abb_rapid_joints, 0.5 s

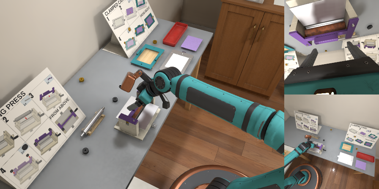R joints 18 -23 125 17 44 -29, 532 -102 962, 61 2 -79, -4 100 -1, 96. Camera 176 519 1795, 31 -59 -75, -89 -46 -1
MoveAbsJ [17.6,-23.5,124.9,17.2,43.8,-28.9], vmax, fine, tool0;
g_MoveTo 96.4;

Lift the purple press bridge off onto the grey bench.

MoveAbsJ [19.7,-23.7,128.8,19.7,39.3,-30.9], vmax, fine, tool0;
g_MoveTo 93.4;
